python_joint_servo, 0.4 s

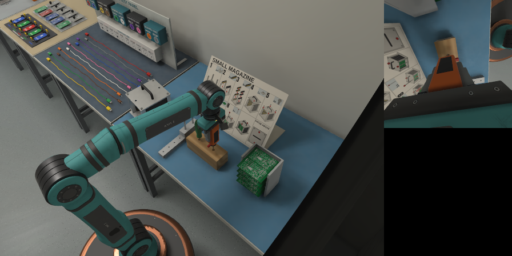R joints 15 -12 108 0 84 -98, 517 -123 171, 0 0 -100, -99 12 0, 42. Base. Camera -100 -608 1142, 47 45 -76, 62 -78 -8
arm.servo_j([0.261, -0.209, 1.890, -0.003, 1.461, -1.710])
arm.gripper.move(0.042)
base.move(0.000, 0.000, 0.000)

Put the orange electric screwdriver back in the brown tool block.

arm.servo_j([0.264, -0.209, 1.915, 0.002, 1.436, -1.713])
arm.gripper.move(0.032)
